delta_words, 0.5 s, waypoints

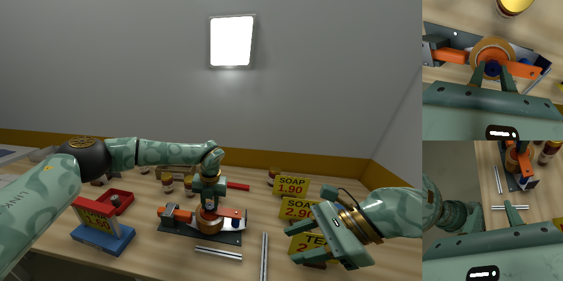R 195 368 211, -69 71 14, 18 -1 98, 50. L -5 435 379, 0 100 -1, 99 0 -17, 32. Base. Camera 1357, 0 42 91, 100 0 0

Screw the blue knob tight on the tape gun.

R right 0 tipaway 0 L down 1 near 1 tipaway 1 cw 60 tipright 1 close 10 B500500500
